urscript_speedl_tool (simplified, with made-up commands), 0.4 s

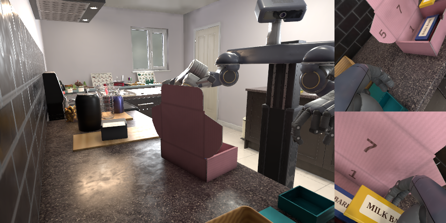R 47 228 796, 2 100 -2, -79 0 -61, 50, tips 15 13 125, 24 77 125, 6 79 125, -10 43 56, -22 41 51. L 379 200 526, -8 100 1, 100 8 4, 62, tips 15 -8 124, 24 -85 125, 6 -85 125, -10 -40 66, -21 -39 59. Base. Camera 350, 0 22 98, 100 2 0

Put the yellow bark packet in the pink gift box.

right: speedl(in_tool([0.220, 0.017, 0.070, 0.01, 0.00, -0.02]), a=5)
right: rq_move(160)
right: set_thumb([0.003, -0.002, 0.000])
right: set_index([-0.003, 0.000, 0.001])
right: set_middle([0.000, 0.000, 0.000])
right: set_ring([0.000, 0.000, 0.000])
right: set_little([0.000, 0.000, 0.000])
left: speedl(in_tool([-0.001, 0.002, 0.000, 0.00, 0.00, 0.00]), a=5)
left: rq_move(91)
left: set_thumb([0.000, 0.000, 0.000])
left: set_index([0.000, 0.000, 0.000])
left: set_middle([0.000, 0.000, 0.000])
left: set_ring([0.000, 0.000, 0.000])
left: set_little([0.000, 0.000, 0.000])
set_base([0.000, 0.000, 0.000])
